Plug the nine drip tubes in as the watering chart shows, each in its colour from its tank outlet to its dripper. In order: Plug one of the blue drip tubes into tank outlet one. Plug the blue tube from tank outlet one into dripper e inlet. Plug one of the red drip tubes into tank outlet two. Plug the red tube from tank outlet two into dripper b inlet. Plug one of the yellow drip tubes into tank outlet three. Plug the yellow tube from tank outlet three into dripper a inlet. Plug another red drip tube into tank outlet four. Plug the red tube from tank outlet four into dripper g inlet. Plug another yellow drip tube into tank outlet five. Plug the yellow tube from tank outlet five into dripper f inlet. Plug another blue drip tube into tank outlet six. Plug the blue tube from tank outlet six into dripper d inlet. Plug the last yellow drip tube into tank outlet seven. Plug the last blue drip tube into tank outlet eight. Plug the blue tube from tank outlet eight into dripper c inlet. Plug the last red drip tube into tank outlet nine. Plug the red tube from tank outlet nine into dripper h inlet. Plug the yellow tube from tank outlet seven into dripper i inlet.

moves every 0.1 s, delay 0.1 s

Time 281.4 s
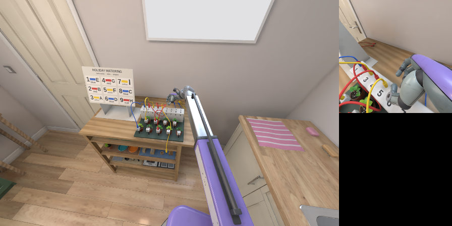C542 R495646446437574475478514597008t518529604i518567605m506536587r492531578l482532570e538607406 E518543

R510455477496510498500
R505466465495515496500
R500476458494518496500
R499482457494519495500
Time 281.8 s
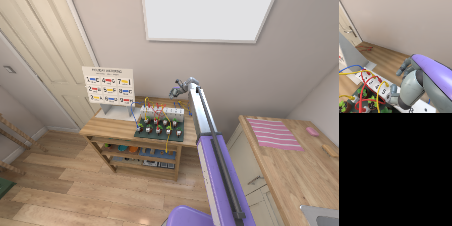C542 R499631439436574480491519598009t518528604i518568605m506536587r492531578l482532570e538595396 E518543

R499485457494519495500
R498487458494518495500
R498491457494518496500
R498496457494518496500
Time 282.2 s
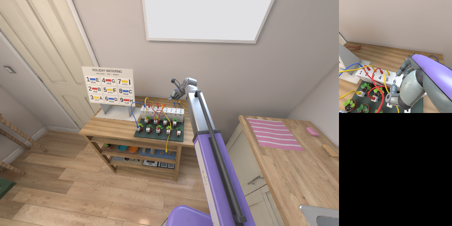C542 R498625423437577490518527595009t518528604i518568605m506536587r492531578l482532570e531587376 E518543

R499505457494518495500
R498513458493518495500
R498523458493518495500
R498532459494518496500
